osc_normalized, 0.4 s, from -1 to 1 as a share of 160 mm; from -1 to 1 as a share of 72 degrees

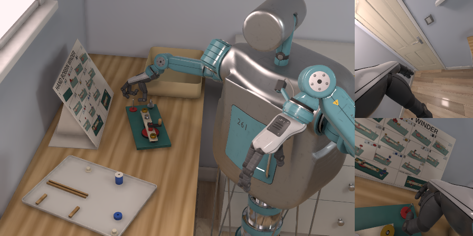R 52 -709 61, 26 12 -96, 44 -90 1, 25, tips 16 19 106, 16 75 108, 6 44 74. L 426 267 504, 0 0 -100, -100 0 0, 96, tips 15 12 123, 21 -106 124, 4 -106 125. Base. Camera 1133 766 1188, -56 -62 -55, -76 65 5

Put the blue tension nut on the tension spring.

[-0.002, 0.000, 0.130, 0.000, 0.000, 0.000, 0.48, 0.000, 0.000, 0.000, 0.000, 0.000, 0.000, 0.000, 0.000, 0.000, 0.000, 0.000, 0.000, 0.000, 0.000, 0.000, -1.00, 0.000, 0.000, 0.000, 0.000, 0.000, 0.000, 0.000, 0.000, 0.000, 0.000, 0.000, 0.000]
